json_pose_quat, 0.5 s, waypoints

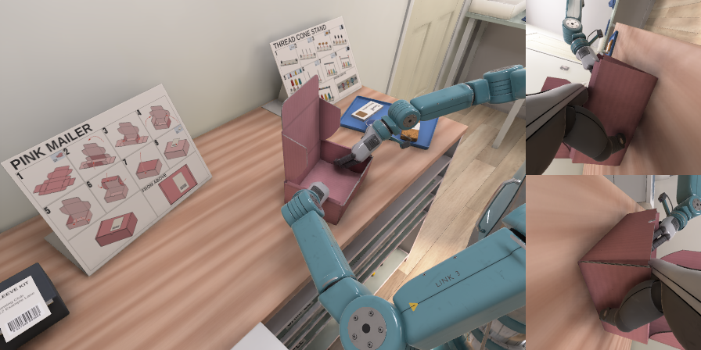R 545 -83 22, 66 7 -75, -12 99 -1, 4, tips 15 35 124, 20 54 123, 4 55 124. L 513 143 26, 49 -20 -85, -2 97 -24, 17, tips 15 -36 121, 21 -69 125, 4 -67 125. Base. Camera 157 703 698, 51 -56 -65, -74 -67 0
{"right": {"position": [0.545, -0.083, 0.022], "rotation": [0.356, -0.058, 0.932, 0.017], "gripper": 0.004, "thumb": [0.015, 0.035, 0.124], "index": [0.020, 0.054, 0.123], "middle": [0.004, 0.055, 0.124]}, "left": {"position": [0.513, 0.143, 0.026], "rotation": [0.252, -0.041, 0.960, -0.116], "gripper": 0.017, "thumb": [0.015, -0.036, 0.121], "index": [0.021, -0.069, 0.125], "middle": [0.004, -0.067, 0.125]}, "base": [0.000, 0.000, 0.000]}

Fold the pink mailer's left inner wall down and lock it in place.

{"right": {"position": [0.544, -0.080, 0.017], "rotation": [0.358, -0.061, 0.931, 0.024], "gripper": 0.000, "thumb": [0.022, 0.063, 0.112], "index": [0.020, 0.046, 0.119], "middle": [0.004, 0.050, 0.122]}, "left": {"position": [0.512, 0.136, 0.019], "rotation": [0.242, -0.072, 0.968, 0.007], "gripper": 0.001, "thumb": [0.021, -0.050, 0.117], "index": [0.020, -0.057, 0.121], "middle": [0.004, -0.059, 0.121]}}
